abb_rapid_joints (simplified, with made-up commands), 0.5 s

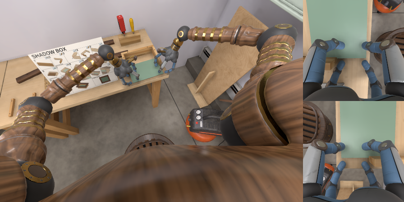R joints 57 84 -111 94 -73 57 -112, 670 -255 34, -4 44 -90, 77 -57 -31, 73, tips 0 -46 179, 46 0 179, 4 47 179, -44 -4 178. L joints 37 58 -88 102 66 -78 112, 646 -14 33, 4 -36 -93, -64 -72 26, 74, tips 0 45 179, 46 0 179, 4 -49 179, -46 5 178. Torso joints 323. Base. Camera 96 -18 744, 40 -11 -91, -26 -97 0
T_ROB_R: MoveAbsJ [57.1,84.0,-110.7,94.3,-72.8,57.0,-112.3], v10, fine, tool0;
T_ROB_R: g_MoveTo 73.1;
T_ROB_R: Set_thumb [0.0,-45.9,178.8];
T_ROB_R: Set_index [45.6,0.0,178.8];
T_ROB_R: Set_middle [3.8,46.8,178.9];
T_ROB_R: Set_ring [-44.3,-4.4,177.8];
T_ROB_L: MoveAbsJ [37.3,57.8,-88.2,102.2,66.4,-77.8,112.3], v10, fine, tool0;
T_ROB_L: g_MoveTo 74.4;
T_ROB_L: Set_thumb [0.0,45.4,179.0];
T_ROB_L: Set_index [46.1,-0.3,178.8];
T_ROB_L: Set_middle [4.3,-48.6,178.7];
T_ROB_L: Set_ring [-45.9,5.2,177.5];
Set_torso [322.5];
Set_base [0.0,0.0,0.0];

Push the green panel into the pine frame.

T_ROB_R: MoveAbsJ [57.9,84.0,-110.8,94.5,-72.7,57.2,-113.0], v20, fine, tool0;
T_ROB_R: g_MoveTo 72.7;
T_ROB_R: Set_thumb [0.0,-45.3,178.7];
T_ROB_R: Set_index [45.7,0.0,178.7];
T_ROB_R: Set_middle [0.2,46.2,178.6];
T_ROB_R: Set_ring [-45.9,-0.8,178.4];
T_ROB_L: MoveAbsJ [38.0,57.6,-88.4,102.7,66.4,-78.1,112.2], v20, fine, tool0;
T_ROB_L: g_MoveTo 72.1;
T_ROB_L: Set_thumb [0.0,45.5,179.0];
T_ROB_L: Set_index [46.2,-0.3,178.7];
T_ROB_L: Set_middle [0.4,-46.0,179.0];
T_ROB_L: Set_ring [-46.0,-0.2,178.9];
Set_base [0.0,-0.1,0.0];
